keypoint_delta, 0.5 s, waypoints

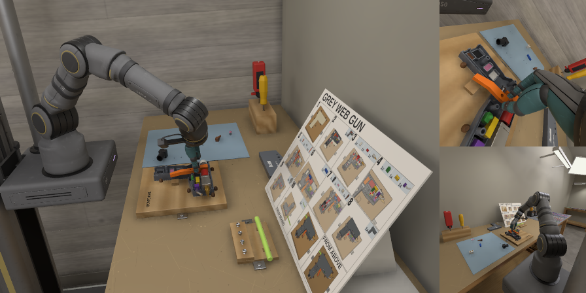R -92 482 913, 7 100 -1, -8 1 100, 1, tips 13 29 105, 13 49 106, 5 37 57. Base. Camera 535, -2 42 91, 100 6 0

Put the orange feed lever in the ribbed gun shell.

R499507500502499505502499496t501505498i501494498m500500500 B500500500
